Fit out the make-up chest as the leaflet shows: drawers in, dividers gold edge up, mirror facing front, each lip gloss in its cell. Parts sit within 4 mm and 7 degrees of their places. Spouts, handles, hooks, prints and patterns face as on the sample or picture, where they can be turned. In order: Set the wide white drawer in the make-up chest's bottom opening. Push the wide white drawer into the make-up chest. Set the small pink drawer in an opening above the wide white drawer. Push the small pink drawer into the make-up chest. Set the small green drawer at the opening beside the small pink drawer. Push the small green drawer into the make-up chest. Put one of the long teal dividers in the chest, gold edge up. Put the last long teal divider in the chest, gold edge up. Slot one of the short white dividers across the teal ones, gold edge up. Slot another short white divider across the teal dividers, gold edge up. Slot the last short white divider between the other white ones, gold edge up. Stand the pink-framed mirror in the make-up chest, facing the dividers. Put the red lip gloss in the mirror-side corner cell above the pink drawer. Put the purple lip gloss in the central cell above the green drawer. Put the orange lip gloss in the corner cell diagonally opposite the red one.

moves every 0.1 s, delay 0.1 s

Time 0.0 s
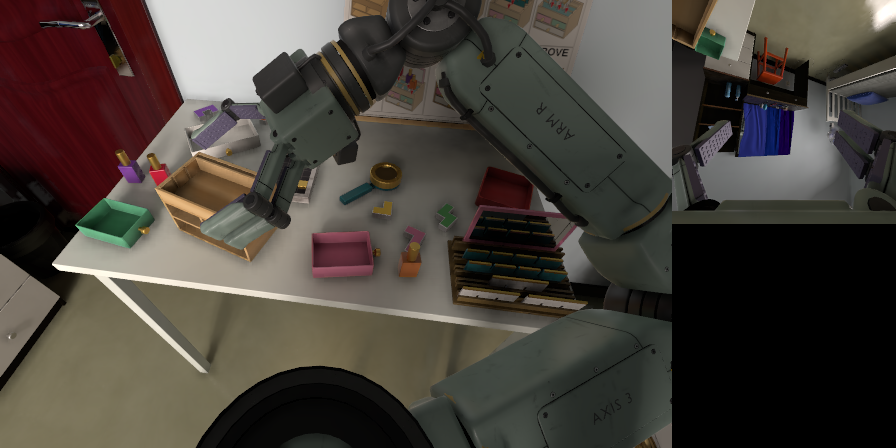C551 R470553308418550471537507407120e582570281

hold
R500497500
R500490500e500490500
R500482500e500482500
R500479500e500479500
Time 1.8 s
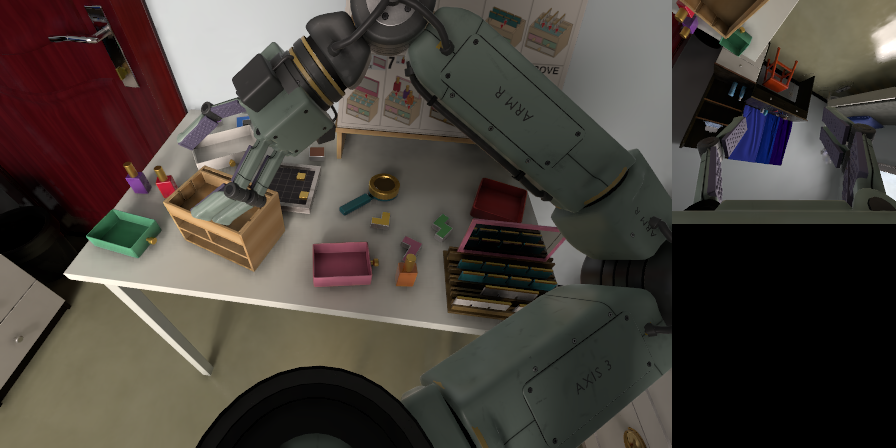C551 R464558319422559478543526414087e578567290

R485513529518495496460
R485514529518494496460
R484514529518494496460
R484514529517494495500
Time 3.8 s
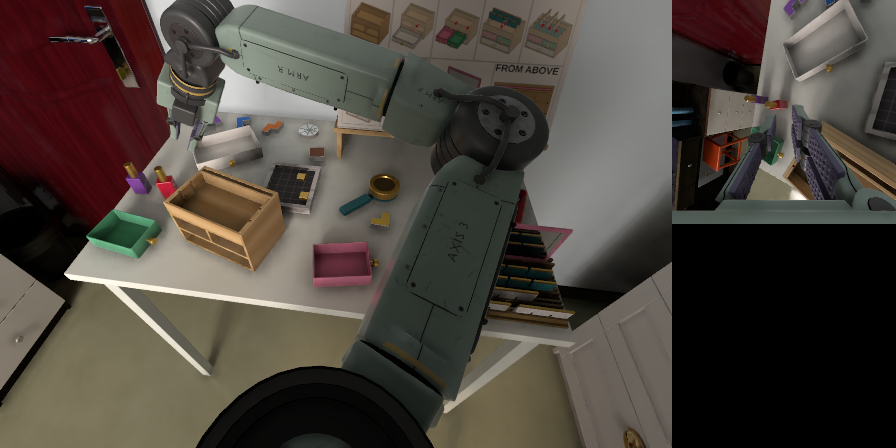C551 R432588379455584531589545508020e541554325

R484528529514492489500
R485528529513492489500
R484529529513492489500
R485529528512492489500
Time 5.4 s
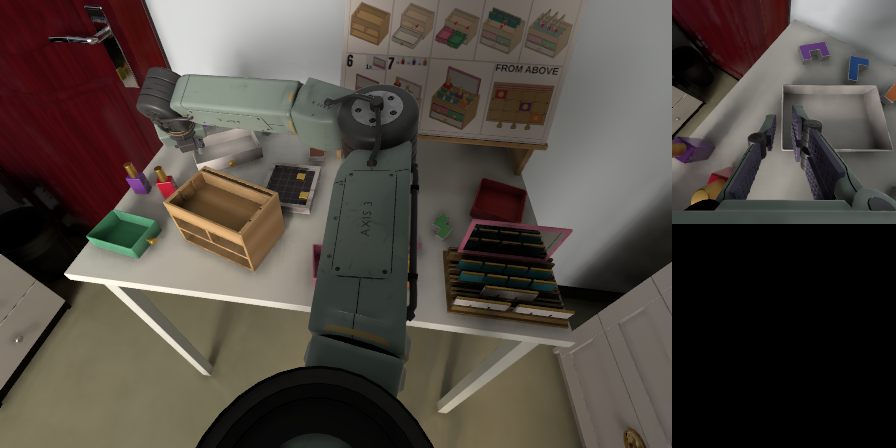C551 R417616408474579555590500543020e515559336

R499521504
R500518501
R500514501
R500507500
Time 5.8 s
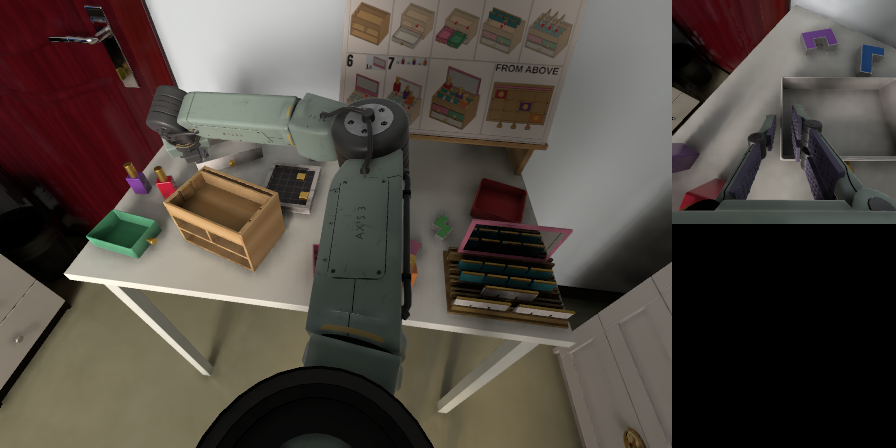C551 R416624409474579555591500543020e513564336

hold
hold
R500502500500501500480
hold
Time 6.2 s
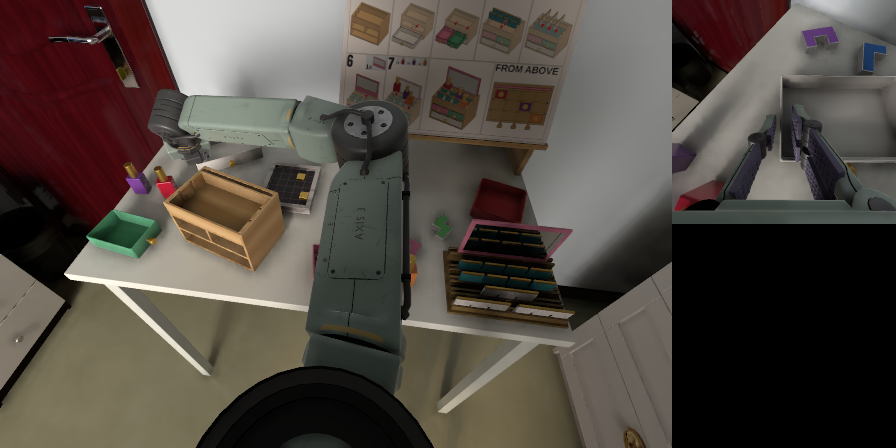C551 R416625409474579556591500543020e513564337

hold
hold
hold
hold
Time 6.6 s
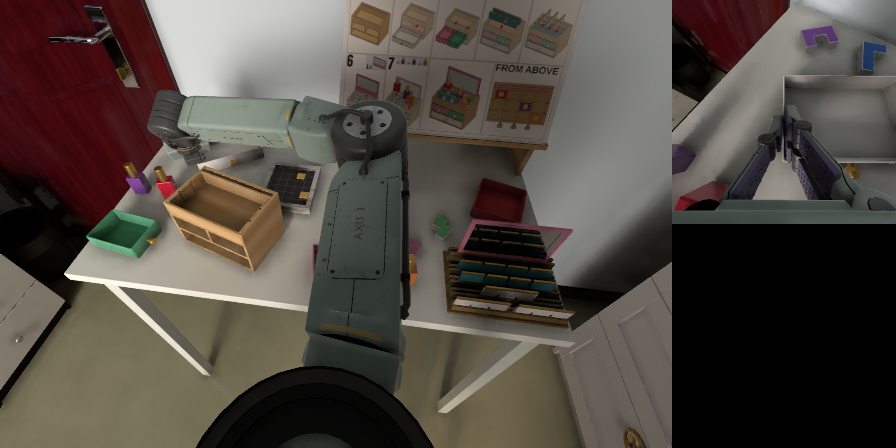C551 R416625409474579556591500542003e513564337

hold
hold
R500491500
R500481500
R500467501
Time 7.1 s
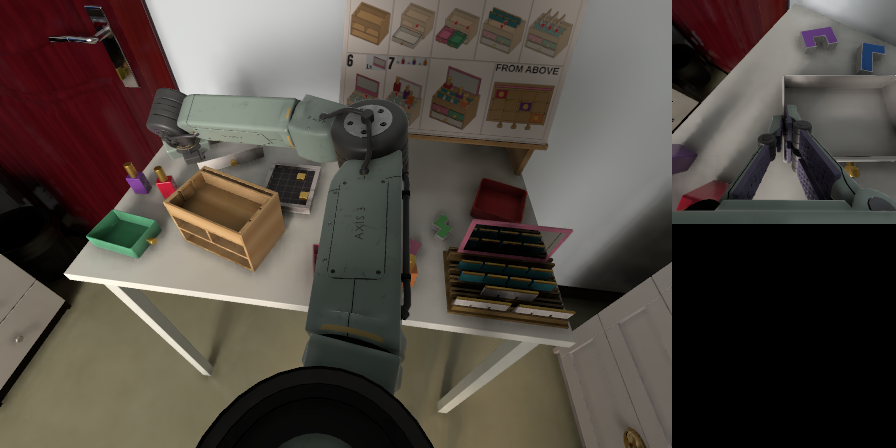C551 R416623409474579556591500542002e513564336

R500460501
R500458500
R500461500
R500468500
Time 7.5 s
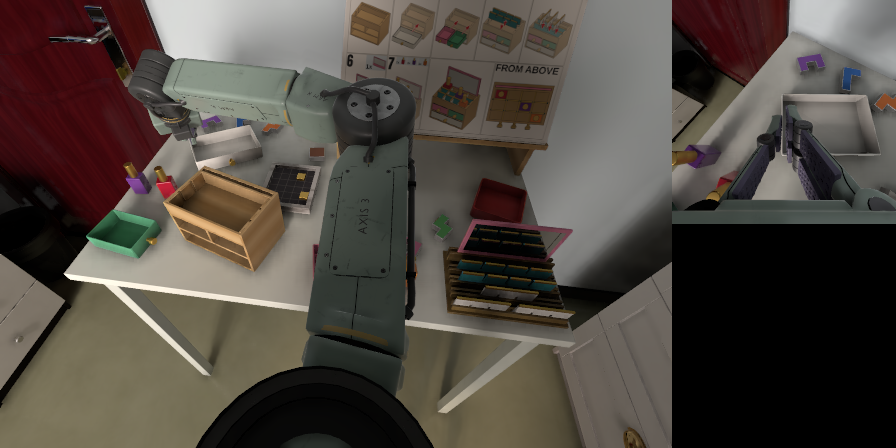C551 R416608409474579556591500542001e513557335

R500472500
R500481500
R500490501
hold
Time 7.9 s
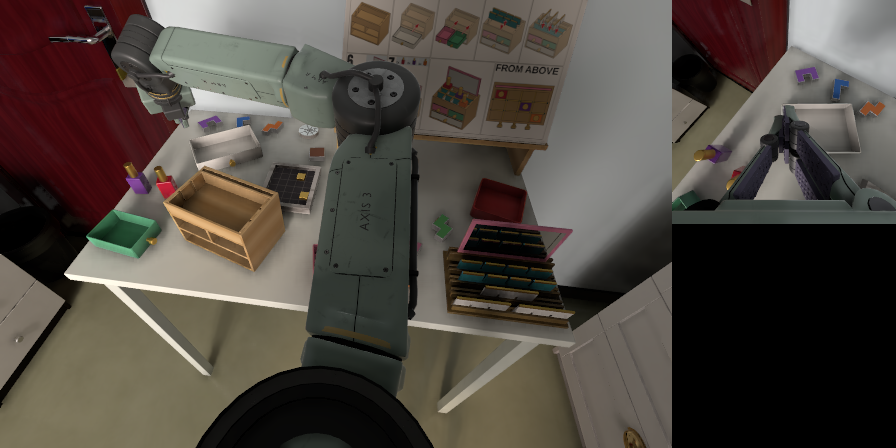C551 R416598409474579556591500542000e513552334

R499500500
R500500500500500500520
R500509499
R501521497
R501531495500499500500
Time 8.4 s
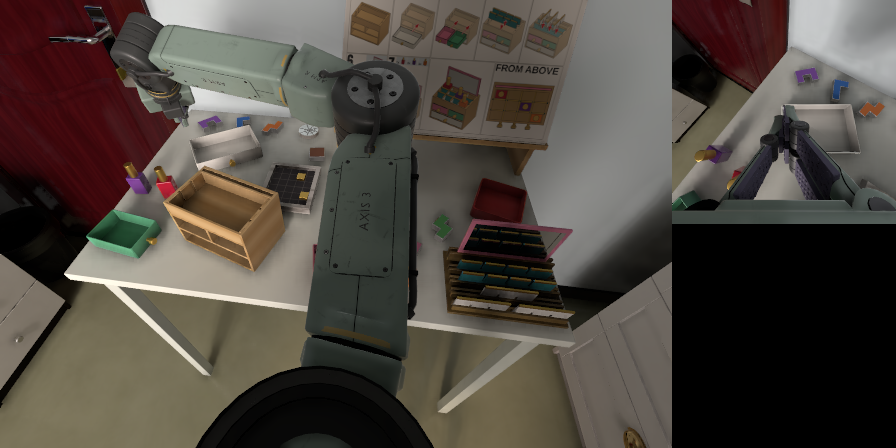C551 R416598409474579556591500542000e513552334

R501535494
R501530495
R501522497
R501512498
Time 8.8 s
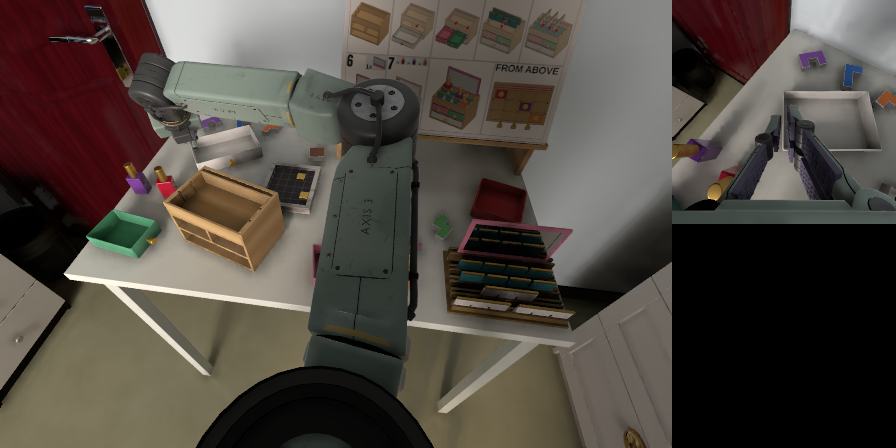C551 R416611407474579556590500543012e514557335

R500505499
hold
hold
R498507504
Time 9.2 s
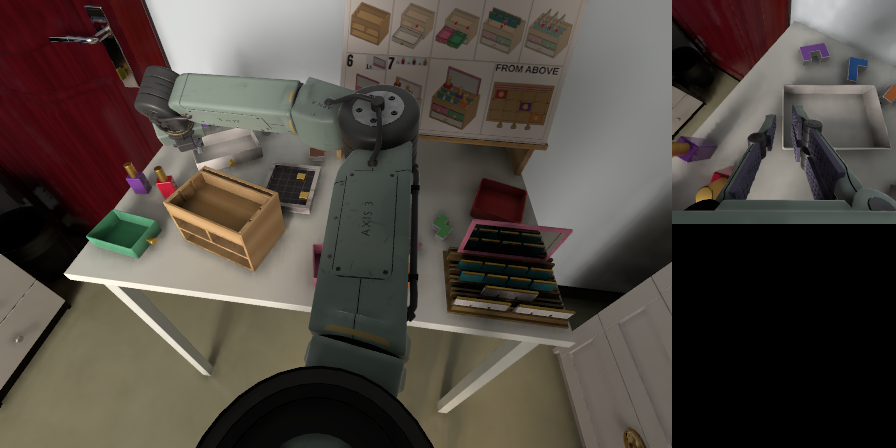C551 R417614407474579556591500542020e515559335

R497515508500499501500
R498521508
R500520505
R500517501
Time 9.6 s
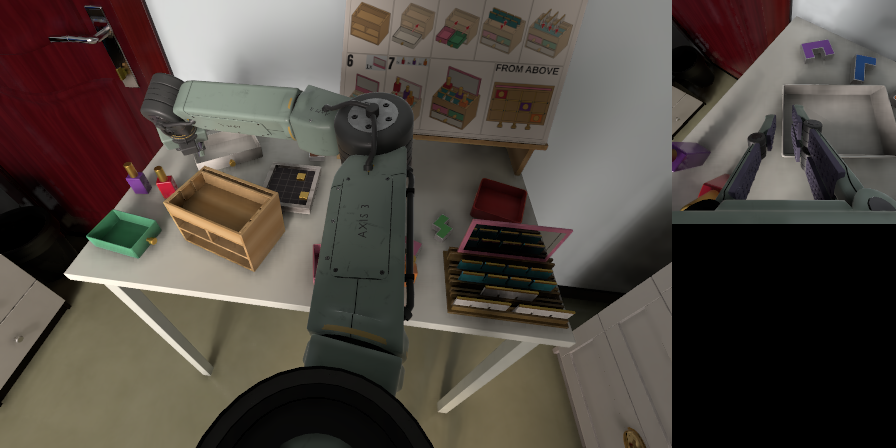C551 R416619409473579555590501543020e514562336

R500513500
R500508500
hold
R500501500
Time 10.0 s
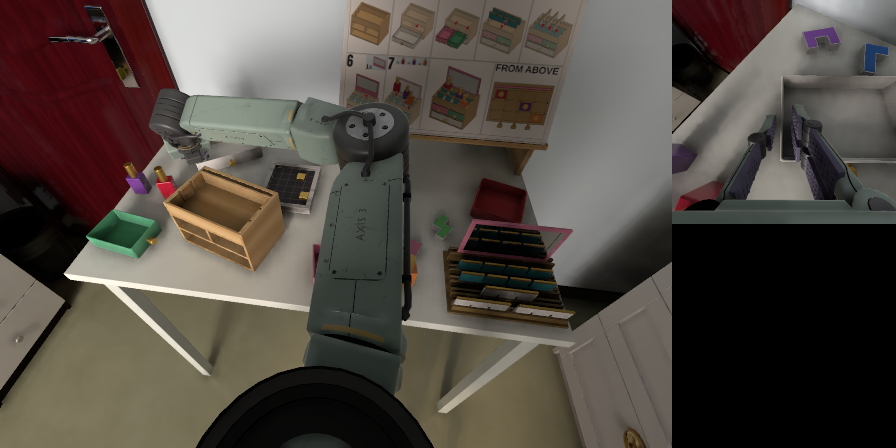C551 R416625409473579555590501543020e513565336

R500501500500500500480
hold
hold
hold
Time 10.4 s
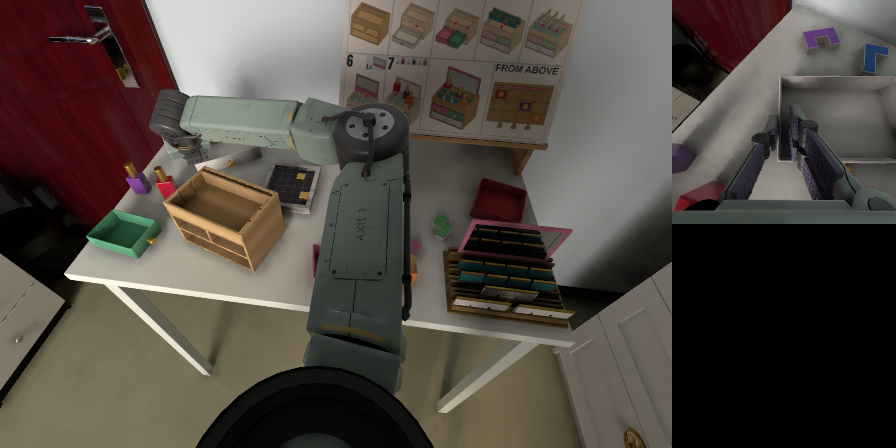C551 R416625409473579556590501543010e513565337

hold
hold
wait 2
R500491500
R500483500
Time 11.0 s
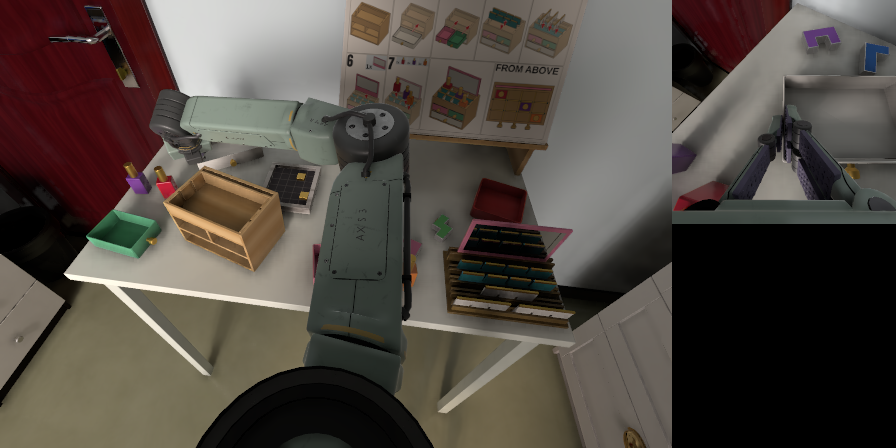C551 R416625409473579556590501543002e513565336

R500479500
R500484500
R500491500
hold
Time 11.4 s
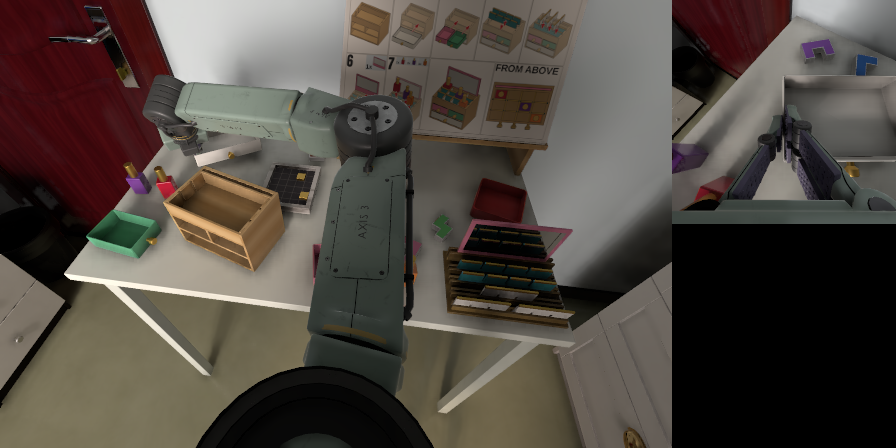C551 R416619409473579555590501543002e514562336

hold
hold
R500488500
R500475500
R500464500
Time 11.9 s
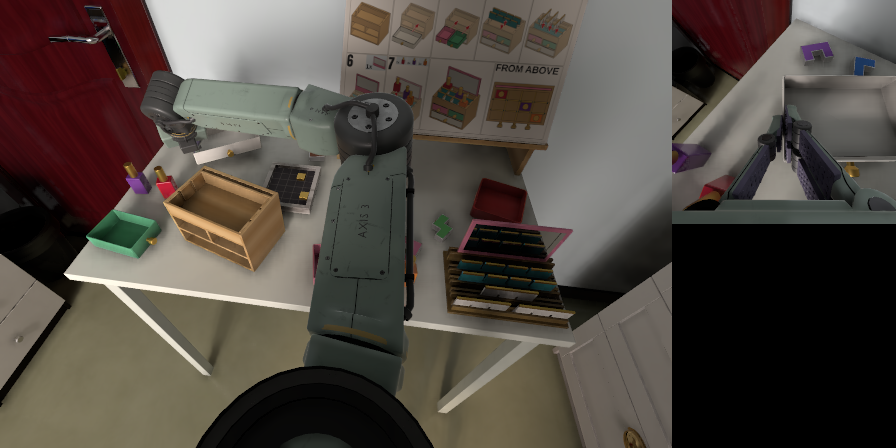C551 R416617409473579555590501543002e514561336

R501466500500501499500
R500472500
R500481500
R499490500
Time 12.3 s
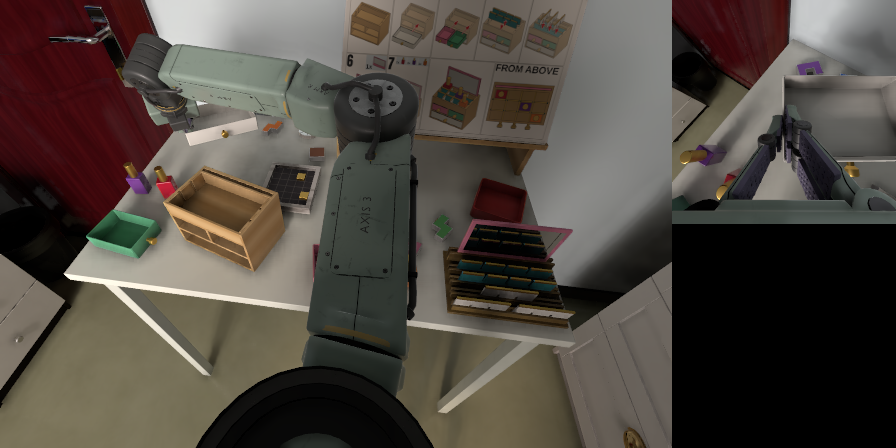C551 R416603409474579556590500543002e513555335

hold
R500500500
hold
B499500500
B493504500
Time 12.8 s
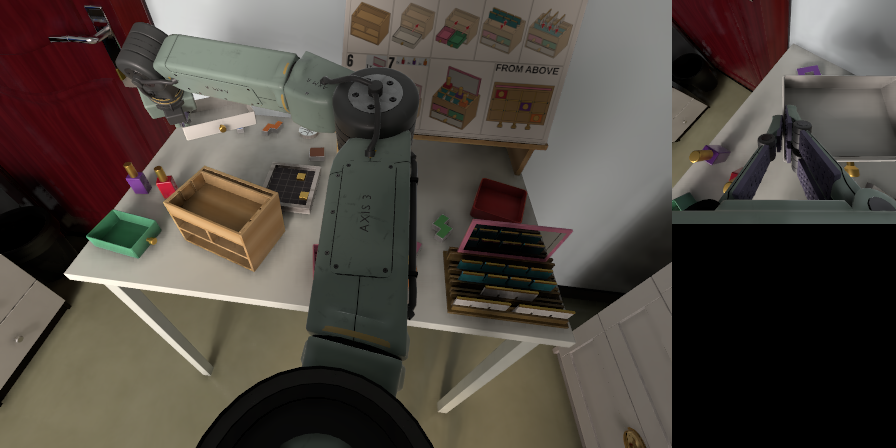C551 R416601409473579556590500543002e513554335

B481512500
B467521500
B456527500
B451529500
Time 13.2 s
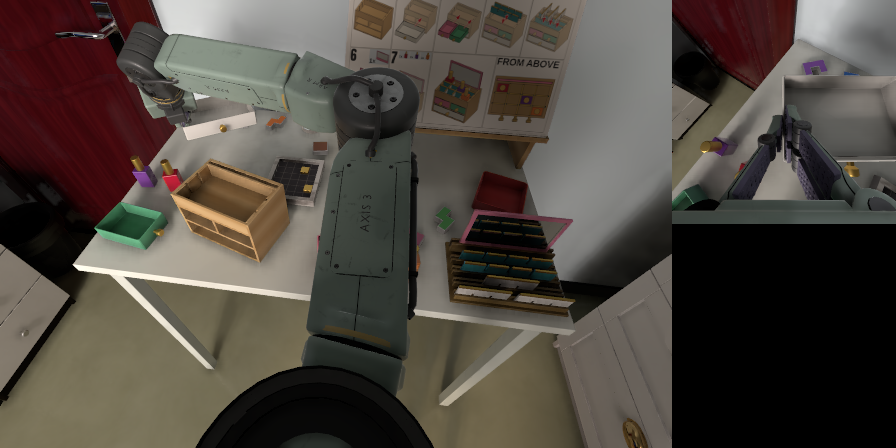C551 R416601409473579555590501543002e513554334

B451529500
B456526500
B464522500
B478513500
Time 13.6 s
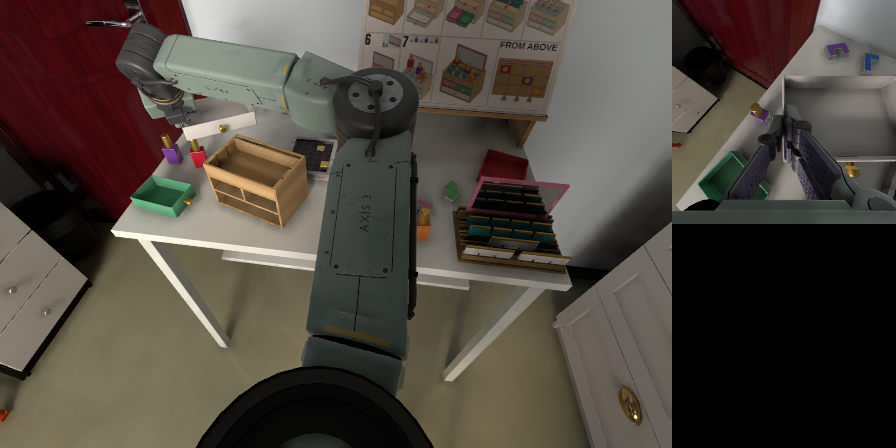C551 R416601409474579556590500543002e513554335

hold
hold
hold
hold
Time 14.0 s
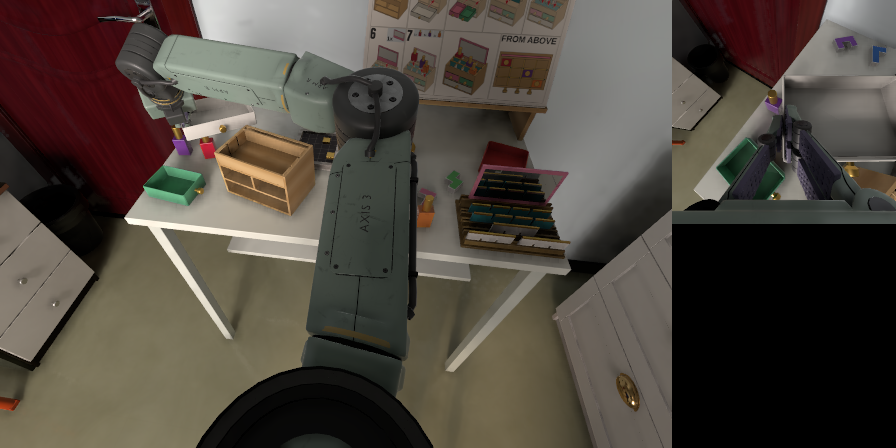C551 R416601409474579556590500543002e513553334

hold
hold
R500488499
R501475496500502500500
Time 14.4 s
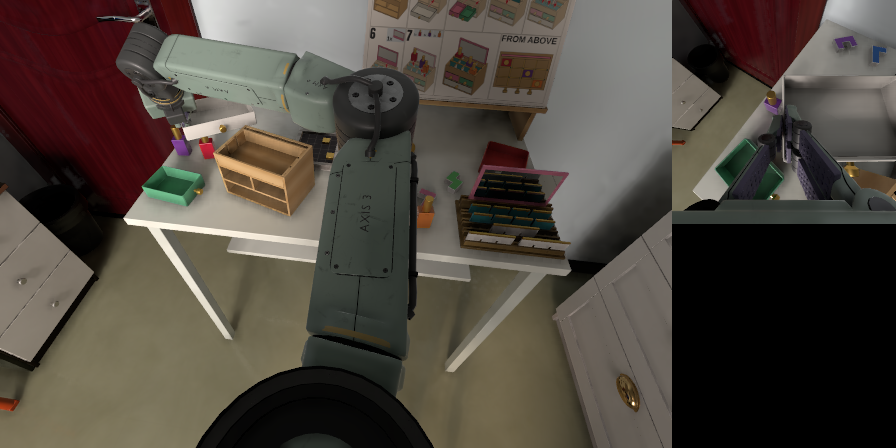C551 R416601409473579556590500543002e513554335

R505468486500508500500
R508472476500514499500
R510480469500518499500e500479493
R510488466500520499500e498491497
